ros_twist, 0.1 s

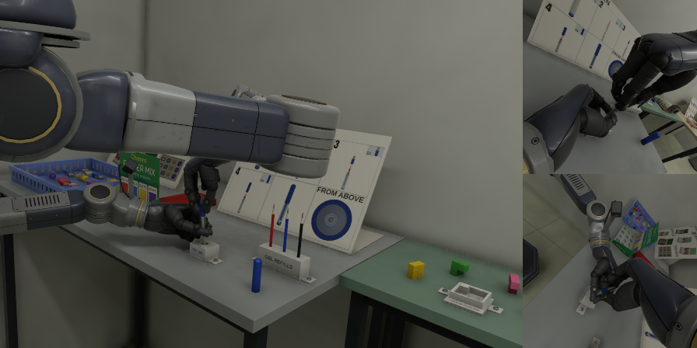R 524 9 972, 6 -7 -100, -6 100 -7, 1, tips 16 38 124, 25 54 125, 6 53 125, -10 42 56, -22 42 51. L 527 -3 917, 11 -96 -26, -99 -11 0, 0, tips 17 -42 122, 18 -49 123, 6 -45 63, -10 -43 56, -22 -42 51. Base. Camera -84 -656 1248, 75 63 -22, 66 -75 8

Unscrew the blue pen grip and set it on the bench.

right_twist: {linear: {x: 0.000, y: 0.000, z: 0.000}, angular: {x: -0.14, y: 0.16, z: 2.04}}
right_gripper: {position: 0.000}
right_thumb: {thumb_x: 0.000, thumb_y: 0.000, thumb_z: 0.000}
right_index: {index_x: 0.000, index_y: 0.000, index_z: 0.000}
right_middle: {middle_x: 0.000, middle_y: 0.000, middle_z: 0.000}
right_ring: {ring_x: 0.000, ring_y: 0.000, ring_z: 0.000}
right_little: {little_x: 0.000, little_y: 0.000, little_z: 0.000}
left_twist: {linear: {x: 0.000, y: 0.000, z: 0.000}, angular: {x: 0.00, y: 0.00, z: 0.00}}
left_gripper: {position: 0.000}
left_thumb: {thumb_x: 0.000, thumb_y: 0.000, thumb_z: 0.000}
left_index: {index_x: 0.000, index_y: 0.000, index_z: 0.000}
left_middle: {middle_x: 0.000, middle_y: 0.000, middle_z: 0.000}
left_ring: {ring_x: 0.000, ring_y: 0.000, ring_z: 0.000}
left_little: {little_x: 0.000, little_y: 0.000, little_z: 0.000}
cmd_vel: {linear: {x: 0.000, y: 0.000}, angular: {z: 0.00}}
